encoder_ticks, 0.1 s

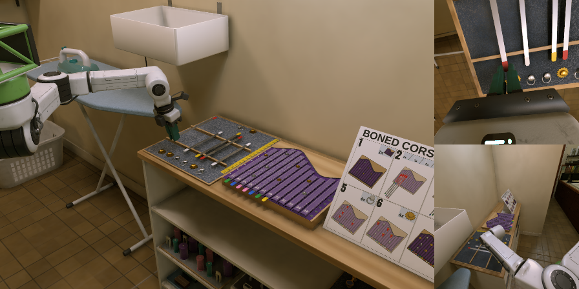R joints -32 87 91 85 -80 -77 147, 890 -131 68, 22 -9 -97, -36 -93 0, 10. Torso joints 325. Base. Camera -269 -798 752, 81 34 -48, 38 -93 -3
1681,3038,3089,3017,1142,1176,3722,10,325,0,0,2048

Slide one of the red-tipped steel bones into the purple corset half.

1682,3038,3089,3027,1145,1175,3711,0,325,0,0,2048
